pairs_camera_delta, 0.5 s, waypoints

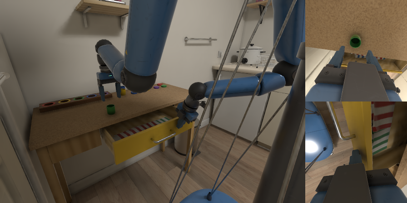R 140 123 735, -21 75 63, -55 -63 56, 0. L -205 -24 704, 2 94 35, 82 -22 53, 69. Base. Camera 1078, -2 -93 -36

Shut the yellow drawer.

R: position x=-10 y=-7 z=+12 rotation rx=+2.6 ry=-0.4 rz=+1.8 | L: position x=+0 y=+0 z=+1 | base forward=+0 left=+0 turn_left=+0.0
